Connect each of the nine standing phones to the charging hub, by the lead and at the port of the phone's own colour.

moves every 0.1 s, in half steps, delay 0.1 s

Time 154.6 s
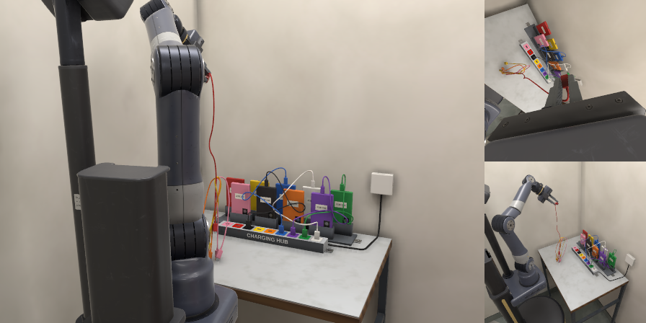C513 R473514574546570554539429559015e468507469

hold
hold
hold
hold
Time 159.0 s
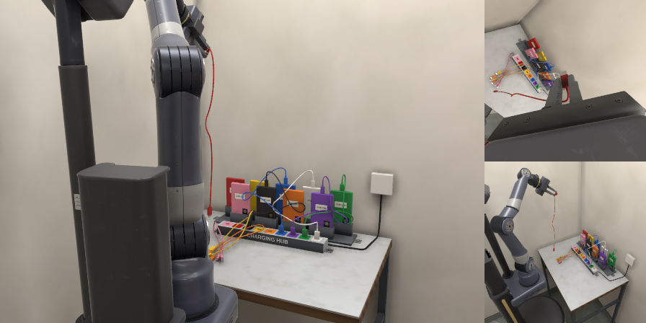C513 R473497574541561568533420551015e469508467

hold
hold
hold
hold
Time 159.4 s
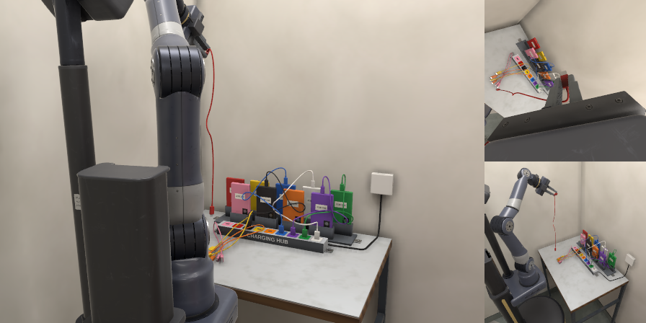C513 R473497574541561568533420551015e469508467

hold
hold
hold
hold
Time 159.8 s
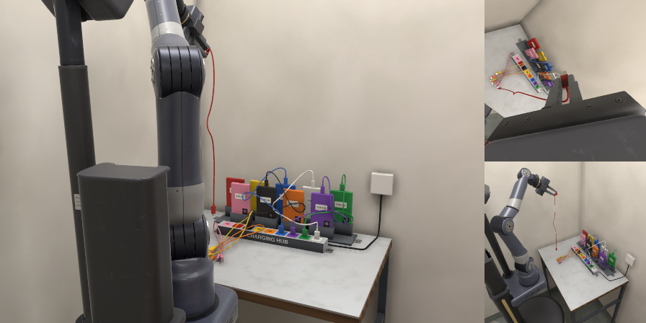C513 R473497574541561568533420551015e469508467

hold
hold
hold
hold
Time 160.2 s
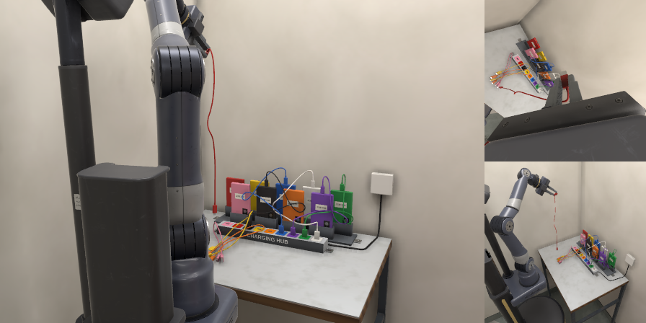C513 R473497574541561568533420551015e469508467

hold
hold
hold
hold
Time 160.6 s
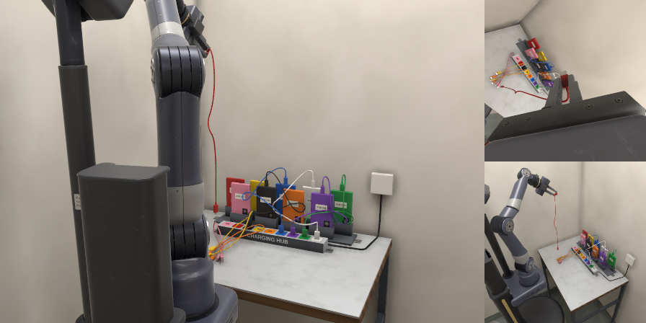C513 R473497574541561568533420551015e469508467

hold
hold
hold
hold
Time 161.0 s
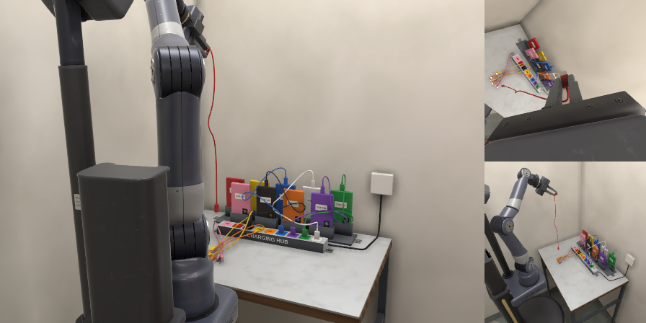C513 R473497574541561568533420551015e469508467

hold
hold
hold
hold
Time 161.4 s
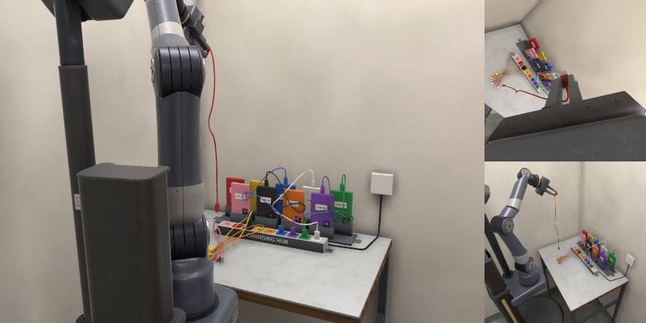C513 R473497574541561568533420551015e469508467

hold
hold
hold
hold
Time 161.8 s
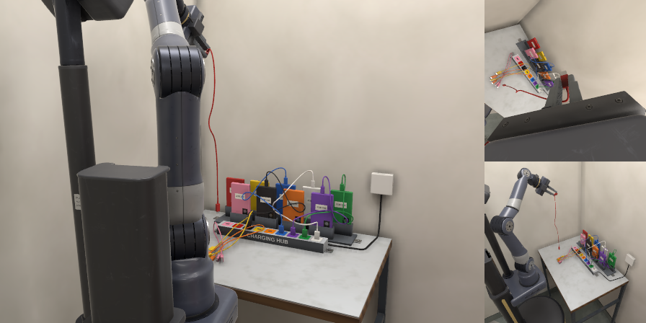C513 R473497574541561568533420551015e469508467

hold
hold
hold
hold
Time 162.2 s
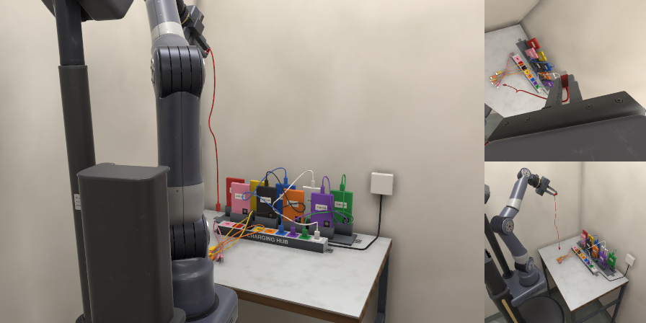C513 R473497574541561568533420551015e469508467

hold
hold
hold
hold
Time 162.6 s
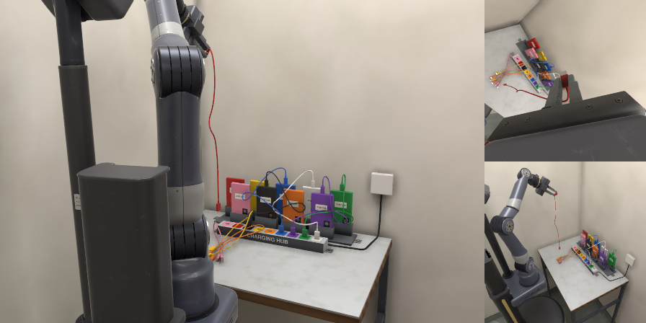C513 R473497574541561568533420551015e469508467

R510512488488502499500
R522528473474506502500
R535548455461512507500
R545564440454520511500
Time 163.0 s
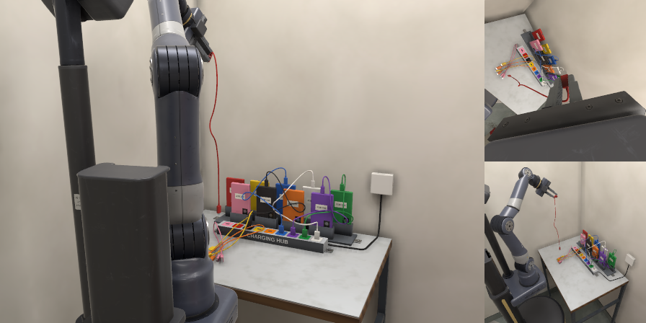C513 R477503568542572555537431562015e467508469

R553574434457532513500
R559580431464542514500
R562578434476548515500
R564578442487550514500
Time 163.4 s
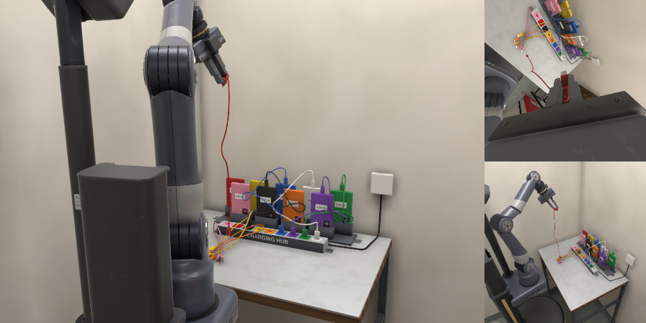C513 R489520554544587521562453563015e464508468

R567578451497554511500
R568576462503556505500
R572576474508558498500
R575574484514556493500
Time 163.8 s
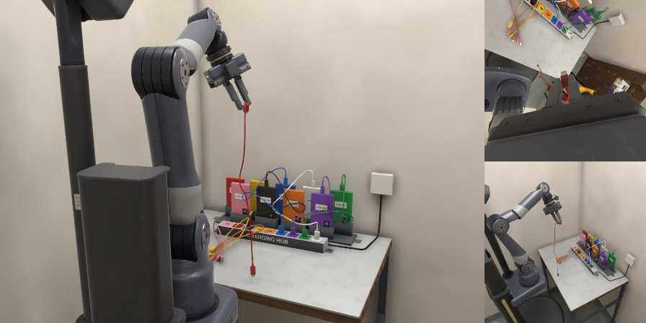C513 R504537546544589503585457530015e460508466

R574570491520552487500
R571566494525550483500
R570562500529546478500
R567558503534540475500
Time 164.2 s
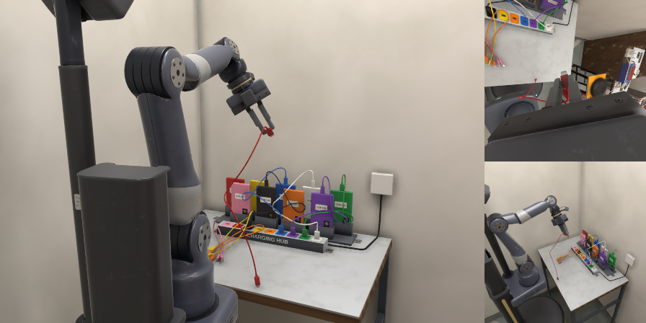C513 R520552544555584499583446488015e458508467

R565558507538538473500
R563556508541536474500
R564558510544534477500
R565562509545534479500
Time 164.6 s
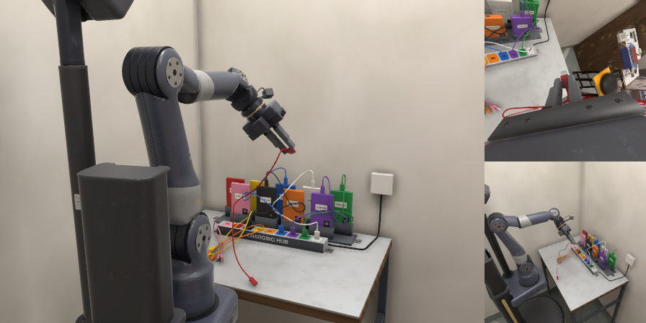C513 R534565545569572505564442449015e457508468

R566566510545534483500
R567572512547534487500
R565574511545530492500
R559574510545528495500
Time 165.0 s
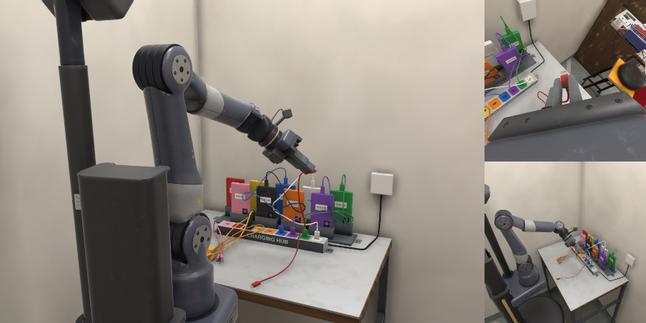C513 R549581547577563509542460419015e462506479

R555574510541526497500
R550570510538522498500
R545568508533518499500
R539568506531516499500
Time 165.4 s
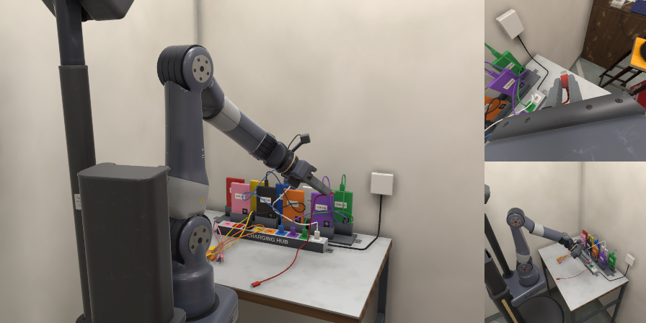C513 R560597548580559512526485404015e472507492

R535570507530516500500
R532576506526516502500
R534584505523514506500
R536592504518512509500
